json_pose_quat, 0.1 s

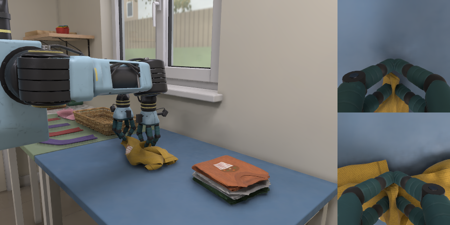R 540 21 53, 0 0 -100, -10 -99 0, 0, tips 18 -5 131, 19 5 132, -19 9 130, -19 -10 130. L 540 189 44, -1 0 -100, 100 -1 0, 0, tips 19 5 131, 19 -4 132, -19 -8 130, -19 9 130. Base. Camera -124 -758 392, 69 69 -21, 71 -70 1
{"right": {"position": [0.540, 0.021, 0.053], "rotation": [0.001, -0.999, 0.052, -0.001], "gripper": 0.000, "thumb": [0.018, -0.005, 0.131], "index": [0.019, 0.005, 0.132], "middle": [-0.019, 0.009, 0.130], "ring": [-0.019, -0.010, 0.130]}, "left": {"position": [0.540, 0.189, 0.044], "rotation": [0.001, -0.710, -0.704, 0.003], "gripper": 0.000, "thumb": [0.019, 0.005, 0.131], "index": [0.019, -0.004, 0.132], "middle": [-0.019, -0.008, 0.130], "ring": [-0.019, 0.009, 0.130]}, "base": [0.000, 0.000, 0.000]}

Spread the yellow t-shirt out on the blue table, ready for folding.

{"right": {"position": [0.540, 0.027, 0.045], "rotation": [0.002, -0.999, 0.051, -0.001], "thumb": [0.018, 0.018, 0.117], "index": [0.019, -0.030, 0.107], "middle": [-0.019, -0.020, 0.111], "ring": [-0.019, 0.020, 0.111]}, "left": {"position": [0.540, 0.195, 0.039], "rotation": [0.002, -0.710, -0.704, 0.002], "thumb": [0.019, -0.017, 0.117], "index": [0.019, 0.031, 0.107], "middle": [-0.019, 0.021, 0.111], "ring": [-0.019, -0.020, 0.111]}}
